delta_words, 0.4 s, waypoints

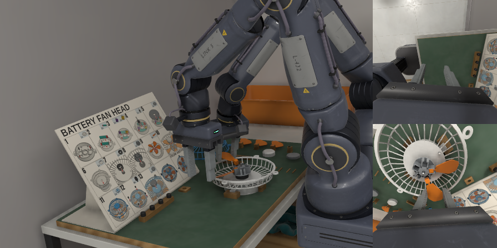R 65 480 1329, -11 95 30, -92 1 -38, 39. L -10 406 1020, 0 100 0, -75 0 67, 47. Base. Camera 590, -3 27 96, 99 11 0

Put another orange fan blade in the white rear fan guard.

R left 1 down 2 near 4 ccw 2 close 38 L right 0 B500500500
